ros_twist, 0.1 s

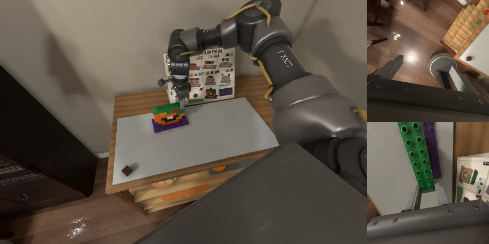R 578 -292 127, 0 0 -100, 98 -20 0, 31. L 495 405 375, 0 0 -100, 0 -100 0, 110. Base. Head -30 50. Camera 117 -39 614, 56 -32 -77, -50 -87 0

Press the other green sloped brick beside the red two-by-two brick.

right_twist: {linear: {x: 0.000, y: 0.000, z: 0.000}, angular: {x: 0.00, y: 0.00, z: 0.00}}
right_gripper: {position: 0.045}
left_twist: {linear: {x: 0.000, y: 0.000, z: 0.000}, angular: {x: 0.00, y: 0.00, z: 0.00}}
left_gripper: {position: 0.110}
cmd_vel: {linear: {x: 0.000, y: 0.000}, angular: {z: 0.00}}
head: {pan: 0.00, tilt: 0.00}
